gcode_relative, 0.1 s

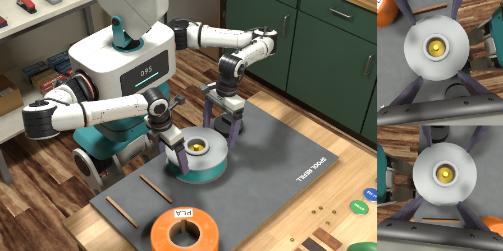R 373 -106 87, 4 18 -98, 99 -13 2, 110. L 399 72 83, -1 -18 -98, -99 11 -1, 111. Base. Camera 1166 -808 1203, -53 51 -68, 71 70 -2

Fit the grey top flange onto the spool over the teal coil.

T1 G91 G1 X0.0 Y0.0 Z0.0 A0.0 B0.0 C0.0 S110.0
T2 G91 G1 X0.0 Y0.0 Z0.0 A0.0 B0.0 C0.0 S110.1
